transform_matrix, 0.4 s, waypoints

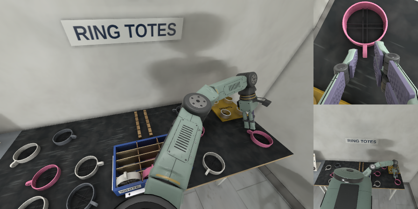R 534 -607 64, -45 -21 -87, -43 90 0, 26. Base. Head -13 40. Camera 239 -19 553, 75 -17 -64, -22 -97 0
matrix: -0.782 -0.427 -0.453 0.534 -0.370 0.904 -0.213 -0.607 0.501 0.001 -0.865 0.064; gripper: 0.026
base: 0.000 0.000 0.000
head: -0.226 0.699

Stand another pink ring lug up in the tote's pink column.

matrix: -0.782 -0.429 -0.451 0.535 -0.372 0.903 -0.214 -0.608 0.500 0.000 -0.866 0.029
